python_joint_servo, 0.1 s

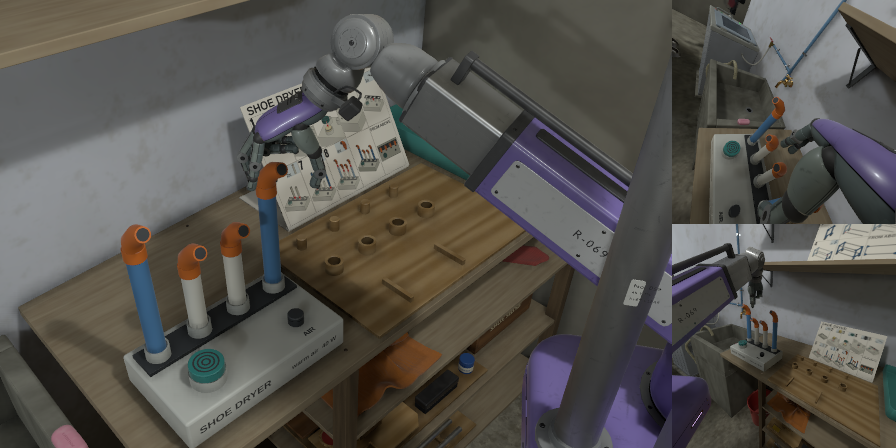R joints -71 115 95 19 -83 -29, 179 600 407, -1 0 -100, -22 98 0, 76, tips 15 2 122, 24 93 122, 6 93 123, -8 32 78, -18 32 70. Torso joints 706. Base. Camera -578 339 918, 78 19 -60, 23 -97 0
arm.servo_j([-1.238, 2.006, 0.095, 0.331, -1.446, -0.499])
arm.gripper.move(0.076)
arm.move_thumb(0.015, 0.002, 0.122)
arm.move_index(0.024, 0.093, 0.122)
arm.move_middle(0.006, 0.093, 0.123)
arm.move_ring(-0.008, 0.032, 0.078)
arm.move_little(-0.018, 0.032, 0.070)
torso.move(0.706)
base.move(0.000, 0.000, 0.000)

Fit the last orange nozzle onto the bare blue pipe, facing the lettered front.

finish()
